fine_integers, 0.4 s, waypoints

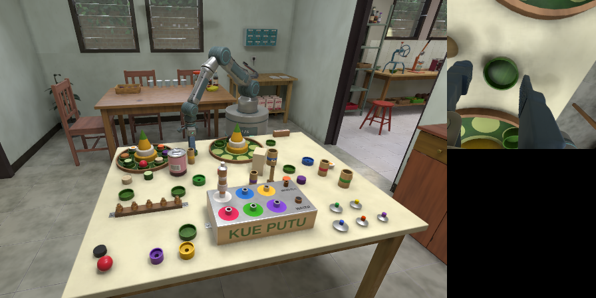R 462 -383 41, -10 -3 -100, -96 -27 10, 82. Base. Camera 1794 -158 694, -89 -1 -45, -2 100 1
46190,-38288,4065,24441,-18407,-902,8151,0,0,0

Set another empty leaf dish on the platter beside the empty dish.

46603,-38131,1629,24440,-18408,-896,8151,15,-16,-1
